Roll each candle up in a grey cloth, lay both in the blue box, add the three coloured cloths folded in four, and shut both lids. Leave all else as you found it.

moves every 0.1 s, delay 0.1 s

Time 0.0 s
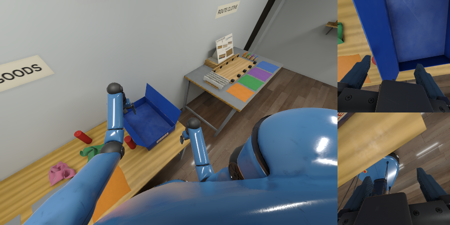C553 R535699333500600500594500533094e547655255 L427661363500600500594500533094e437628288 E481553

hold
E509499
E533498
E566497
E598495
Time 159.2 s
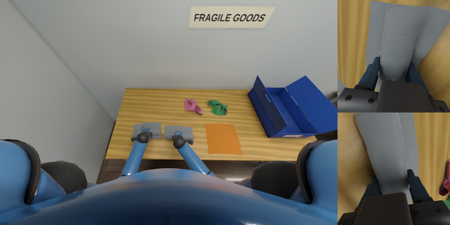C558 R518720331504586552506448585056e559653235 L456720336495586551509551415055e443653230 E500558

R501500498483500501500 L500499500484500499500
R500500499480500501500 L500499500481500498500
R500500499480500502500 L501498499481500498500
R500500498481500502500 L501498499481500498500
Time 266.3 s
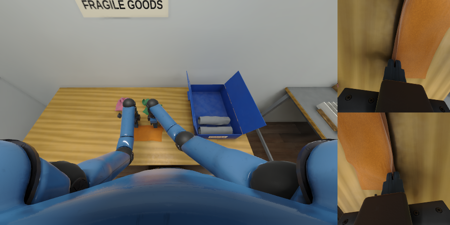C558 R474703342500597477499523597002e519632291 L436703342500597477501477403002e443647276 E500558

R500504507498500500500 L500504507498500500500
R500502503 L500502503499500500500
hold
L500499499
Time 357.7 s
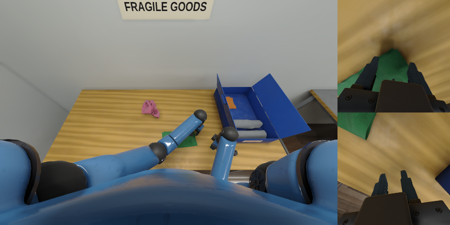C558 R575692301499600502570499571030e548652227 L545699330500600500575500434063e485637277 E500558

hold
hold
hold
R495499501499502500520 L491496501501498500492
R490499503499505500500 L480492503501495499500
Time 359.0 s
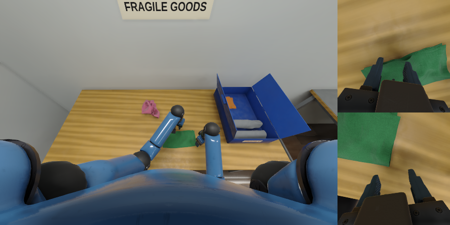C558 R553693307500600500589500546060e553652229 L511692338504600508591500458044e465647269 E500558

R464502511500513501500 L457499512503489499500
R464502511500513501500 L458499513504489499500
R465504511500513501500 L459499514504488500500
R466505511500513501500 L460500515505487500500
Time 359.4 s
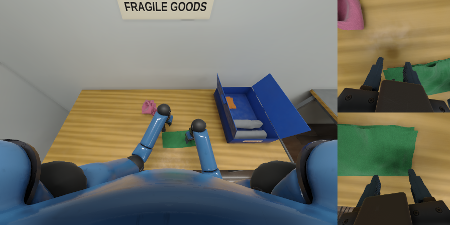C558 R537694312501600499596500528060e555653236 L493692343504599514597500474044e457650265 E500558

R466507511500513500500 L460502516506485499500
R468508510500512500500 L462502516506485499500
R475507507500509501500 L470501514505488500500
R483504505500506501500 L480501509504492500500
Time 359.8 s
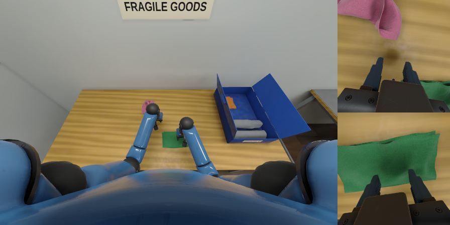C558 R523697317501600499600499510060e554653244 L476692350501598522600500495044e452651262 E500558

R491502503 L491501504
L498500501
hold
hold
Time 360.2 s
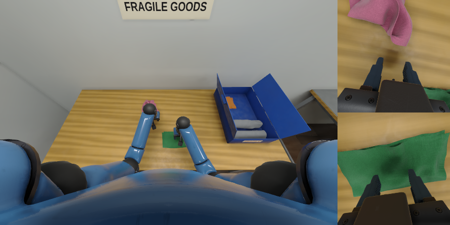C558 R519698318500600499600500506060e552653247 L472693352500597525600500500044e451651262 E500558

hold
R500499500500501500500
hold
L501499500
hold
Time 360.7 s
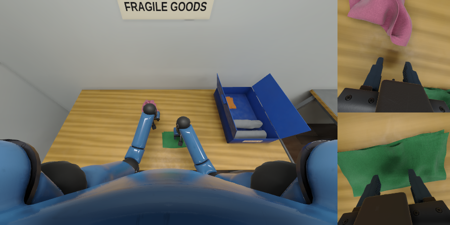C558 R520698318500600499600500505060e552653247 L472693352500597525600500500044e451651262 E500558

hold
hold
R501516502501499500500
R502529504
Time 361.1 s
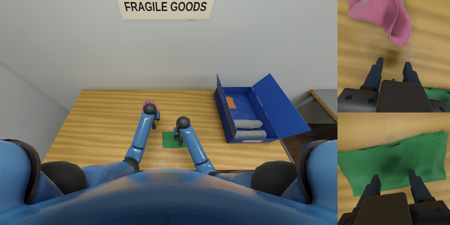C558 R520699318500600499600500505060e552653247 L472693352500597525600500500044e451651262 E500558

R502522503
R500507502501500500500
hold
R500499499
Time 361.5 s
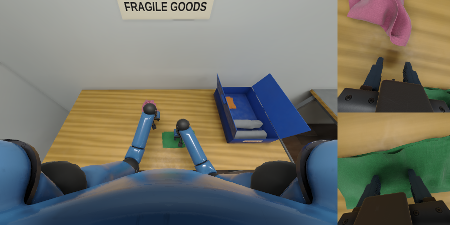C558 R520707319500600500600500506060e552653246 L472693352500597525600500500044e451651262 E500558

hold
R500501500
R500502500
hold
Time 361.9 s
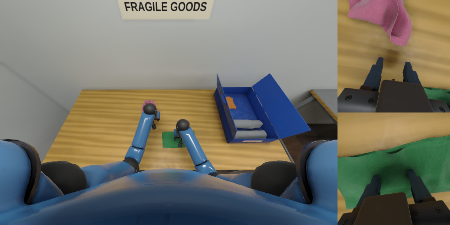C558 R520707319500600500600500506060e553653246 L472693352500597525600500500044e451651262 E500558

R500501500
R500502500
R500503500
hold
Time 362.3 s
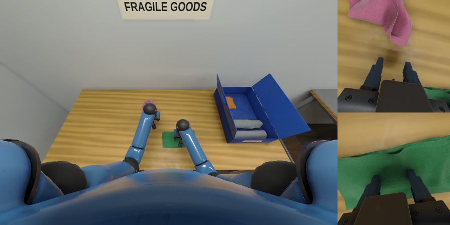C558 R520707319500600500600500506060e553653246 L472693352500597525600500500044e451651262 E500558

R500503500500500500494
hold
R500504499500500500490
R500504498500500500490
R501503498500500500490
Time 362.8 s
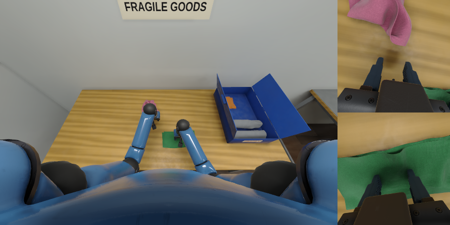C558 R520707319500600501600500506051e553653246 L472693352500597525600500500044e451651262 E500558

R501503498500500500492
R501504497499500500490
R500504497499500500492
R500503497500500500490
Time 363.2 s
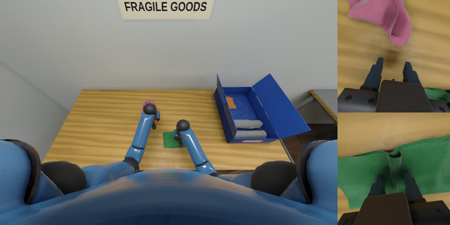C558 R520707319500600500600500506036e553653245 L472693352500597525600500500044e451651262 E500558

hold
R501503498500500500493
hold
R501503497499500500494
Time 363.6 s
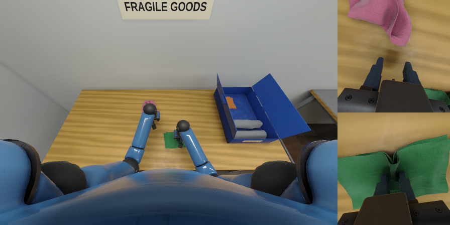C558 R520707318500600501600500506024e553653245 L472693352500597525600500500044e451651262 E500558

hold
R500503497500500500494
hold
R501503497499500500493
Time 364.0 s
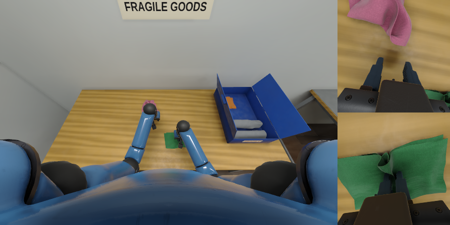C558 R520707317500600501600500506013e553653244 L472693352500597525600500500044e451651262 E500558

R501503497499500500493
hold
hold
R501504497
hold
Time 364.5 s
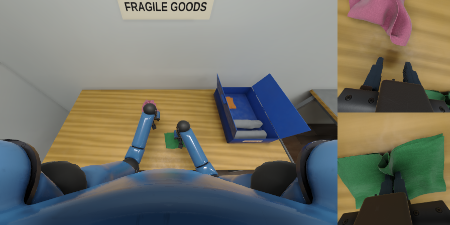C558 R520707317500600501600500506008e554653244 L473693352500597525600500500044e451651262 E500558

R501503498
hold
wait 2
R501495500
R501490500
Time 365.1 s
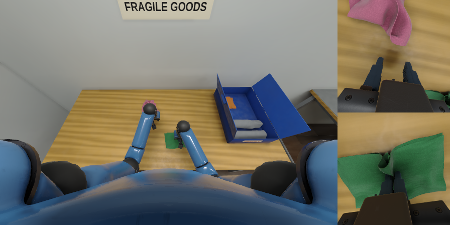C558 R520707317500600501600500506007e554653244 L473693352500597525600500500044e451651262 E500558

R500484501500501499500
R500477502501501499500
R500473504503501500500
R500473505504501500500
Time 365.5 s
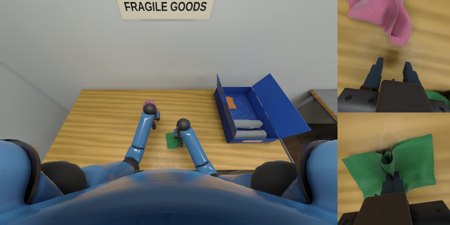C558 R520700317501600501600499505004e553653245 L472693352500597525600500500044e451651262 E500558

R500473505505502500500
R500474505506503501500
R500474506506505501500
R500474507507507501500
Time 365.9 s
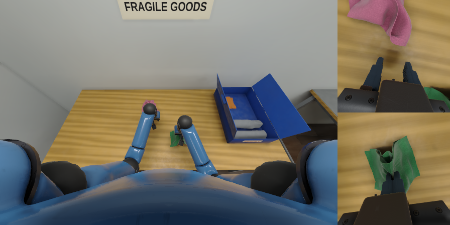C558 R520688320500600509600500502004e553653245 L472693352500597525600500500044e451651262 E500558

R499474508508508501500
R500475508507508501500
R500480506506506501500
R500486504504504501500
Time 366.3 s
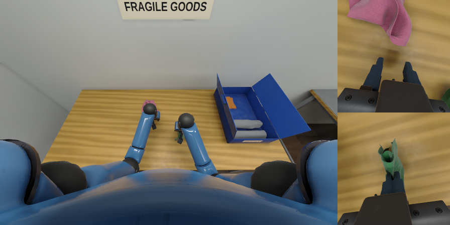C558 R520676323500598520600502491004e552653247 L472693352500597525600500500044e451651262 E500558

R500493502502503500500
hold
hold
hold
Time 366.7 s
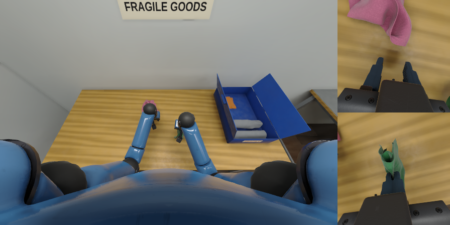C558 R520673324500597523599503486004e552653247 L472693352500597525600500500044e451651262 E500558

hold
hold
hold
hold
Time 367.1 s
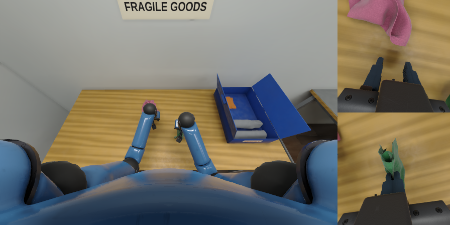C558 R520673324500597523599503486004e552653247 L472693352500597525600500500044e451651262 E500558

hold
hold
hold
hold
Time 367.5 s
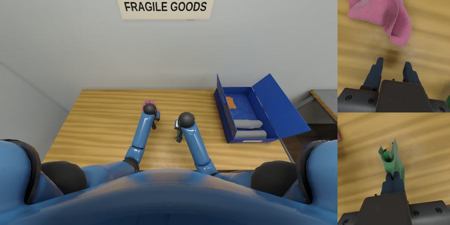C558 R520673324500597523599503487004e552653247 L472693352500597525600500500044e451651262 E500558

hold
hold
hold
hold
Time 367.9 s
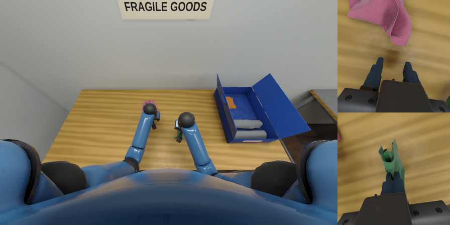C558 R520673324500597523599503487004e552653247 L472693352500597525600500500044e451651262 E500558

hold
hold
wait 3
R500496503502503501500
R499491506503507503500
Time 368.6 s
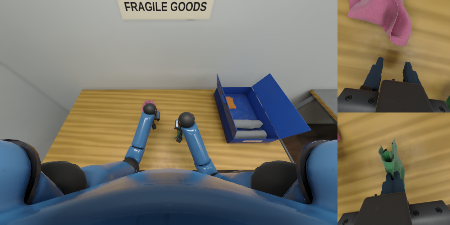C558 R520673324500597524599503486004e552653247 L472693352500597525600500500044e451651262 E500558

R499487510504511505500
R498484512506514505500
R498483513506515505500
R498483513506514506500
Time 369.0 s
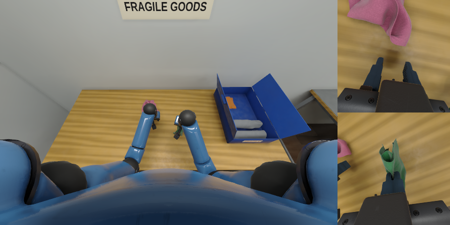C558 R519667329499595531594511469004e551653249 L472693352500597525600500500044e451651262 E500558

R499483513506514506500
R499483513506515506500
R499483513507515506500
R499482513507515506500
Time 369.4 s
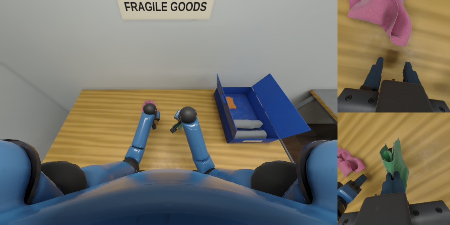C558 R519659334498592540584523451004e549653253 L472693352500597525600500500044e451651262 E500558

R499481513506514506500
R498480513506513507500
R497477514507513508500
R497474515508513508500
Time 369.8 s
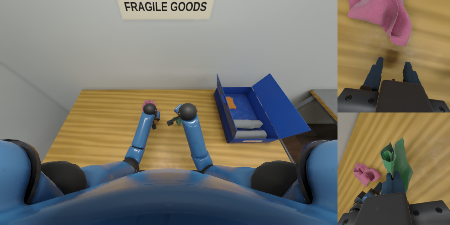C558 R518651340498587549569536437004e547652257 L472693352500597525600500500044e451651262 E500558

R498472515508512509500
R498472515507512509500
R498472515507512509500
R498472515508512509500
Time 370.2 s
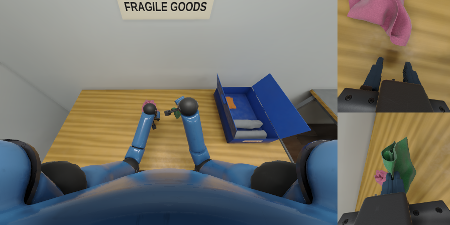C558 R517639347497581559550552431004e544651264 L472693352500597525600500500044e451651262 E500558

R498471515508512509500
R498471515508512509500
R498471515508512509500
R498470515507512510500
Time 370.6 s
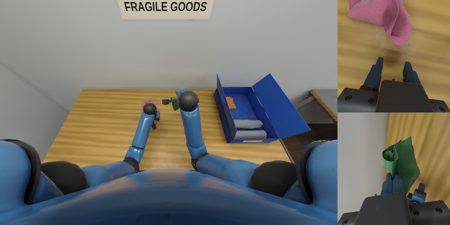C558 R516626354498573568529566430004e540648271 L472693352500597525600500500044e451651262 E500558

R499469517507511510500
R500469518507511510500
R500474514505508509500
R500481509504505506500
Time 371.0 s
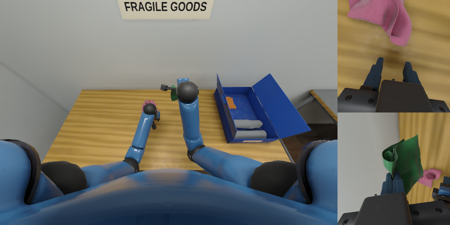C558 R516613361500566575506575434004e535644280 L472693352500597525600500500044e451651262 E500558

R500490505502503503500
hold
hold
hold
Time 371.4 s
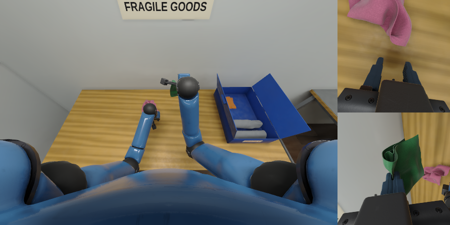C558 R516609363500564577501577436004e533642283 L472693352500597525600500500044e451651262 E500558

hold
hold
B500496500
B499488500
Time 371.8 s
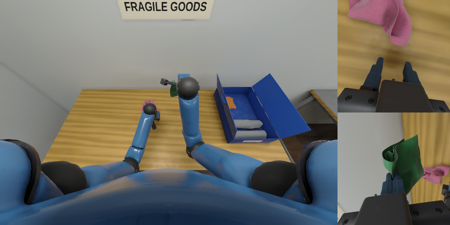C558 R516609363500564577501577436004e533642283 L473693352500597525600500500044e451651262 E500558

B498477500
B498468500
B498460499
B497454499
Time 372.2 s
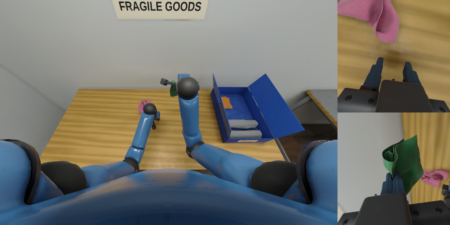C558 R516609363500564577501577436004e532642283 L473693352501597525600499500044e450651262 E500558

B496449499
B496446500
B497444500
B497443499
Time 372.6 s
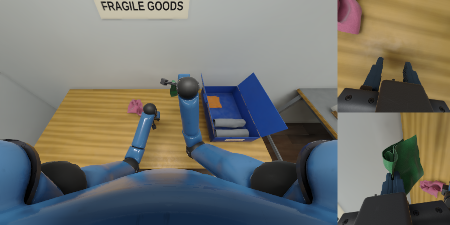C558 R516609363500564577501577436004e531642283 L473693352500597525600500500044e448651262 E500558

B496445499
B496448499
B497452500
B497458500
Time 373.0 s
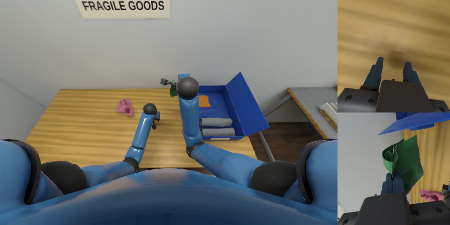C558 R516609363500564577501577436004e530642283 L472693352500597525600500500044e448651262 E500558

B498466500
B498474499
B499483499
B499492500
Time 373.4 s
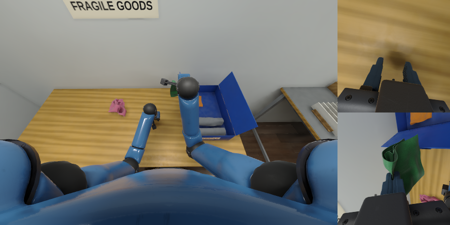C558 R516609363499564577501577436004e531642283 L472693352500597525600500500044e449651262 E500558

hold
hold
hold
hold
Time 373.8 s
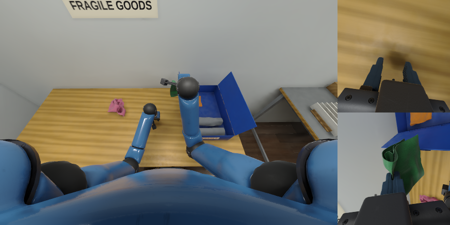C558 R516609363500564577501577436004e534642283 L473693352500597525600500500044e452651262 E500558

hold
B500500500
hold
hold
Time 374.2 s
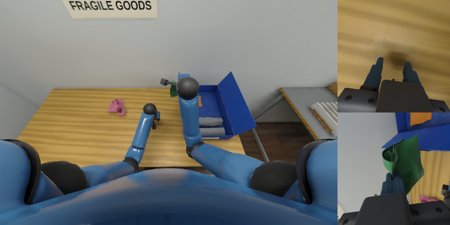C558 R516609363500564577501577436004e533642283 L472693352500597525600500500044e451651262 E500558

R507500504
R519500509
R531501514
R537501517
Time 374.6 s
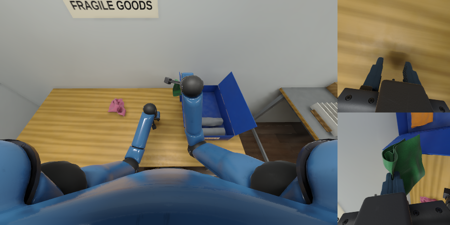C558 R522609366500564577501577436004e536642284 L473693352500597525600500500044e452651262 E500558

R539501519
R538501519
R537503518500500500500
R536505518
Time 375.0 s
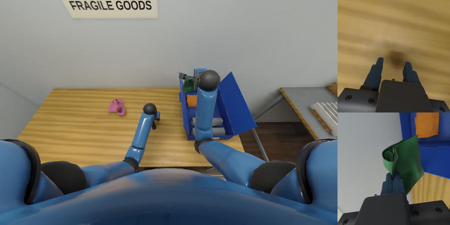C558 R538610374499564577501577436004e544641288 L472693352500597525600500500044e451651262 E500558

R536509519499500500500
R536512519
R536513519499500500500
R535514518
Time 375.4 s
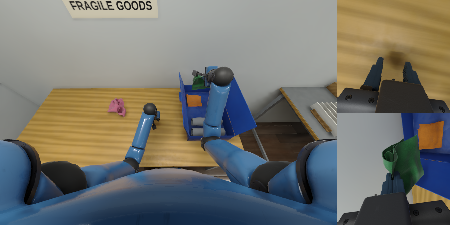C558 R554615383499565576501576435004e553641290 L472693352500597525600500500044e451651262 E500558

R535514518499501500500
R534515519
R531517520499500500500
R527520520499500500500
